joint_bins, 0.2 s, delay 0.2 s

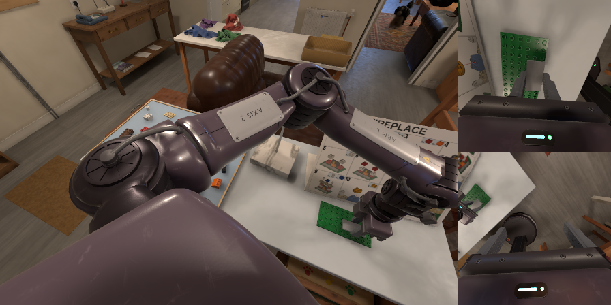R joints -22 141 33 102 -76 43 138, 471 -305 352, 3 -1 -100, -9 -100 1, 110. L joints 93 3 -113 71 -69 10 101, 516 -11 55, 0 0 -100, -85 -52 0, 31. Torso joints 769. Base. Head 54 50. Camera 101 59 635, 37 52 -77, 81 -59 0

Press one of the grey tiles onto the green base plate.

128 128 128 128 128 128 128 255 126 125 127 123 128 129 126 1 128 128 128 128 128 128
